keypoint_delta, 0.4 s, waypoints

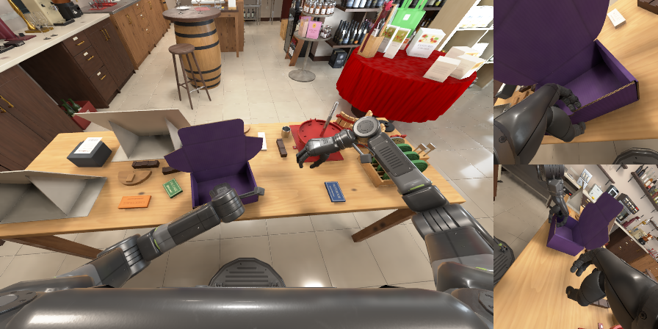R 237 511 401, -17 98 2, -98 -17 10, 28, tips 15 25 124, 24 68 125, 6 68 125, -10 41 66, -21 39 59. L -74 604 288, 0 100 0, 38 0 -92, 29, tips 15 -25 124, 24 -68 125, 6 -68 125, -10 -41 64, -21 -39 58. Base. Head 0 52. Camera 1463, 0 79 62, 100 0 0

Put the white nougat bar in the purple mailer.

R500500500504501499495499500t501500500i500499500m500499500r500500500l500500500 L501499500498499505502499496t500500500i500500500m500500500r500500502l501500501 B500500500
